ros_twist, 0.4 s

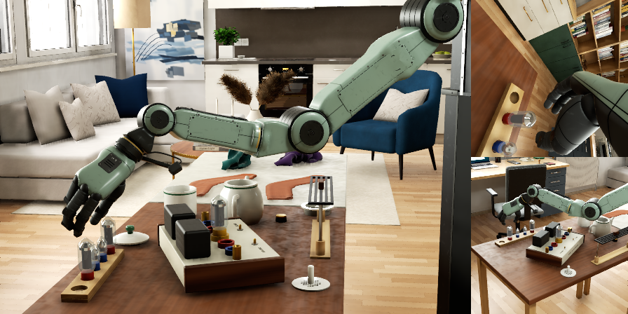R 899 -91 142, 32 -42 -85, 78 62 -1, 47, tips 19 23 148, 31 90 150, 8 89 149, -13 48 80. Base. Camera 1220 1371 548, -41 -89 -18, -91 42 -1

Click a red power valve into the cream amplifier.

twist: {linear: {x: 0.002, y: 0.001, z: -0.009}, angular: {x: 0.00, y: -0.01, z: 0.00}}
gripper: {position: 0.048}
thumb: {thumb_x: 0.000, thumb_y: 0.000, thumb_z: 0.000}
index: {index_x: 0.000, index_y: 0.000, index_z: 0.000}
middle: {middle_x: 0.000, middle_y: 0.000, middle_z: 0.000}
ring: {ring_x: 0.000, ring_y: 0.000, ring_z: 0.000}
cmd_vel: {linear: {x: 0.000, y: 0.000}, angular: {z: 0.000}}
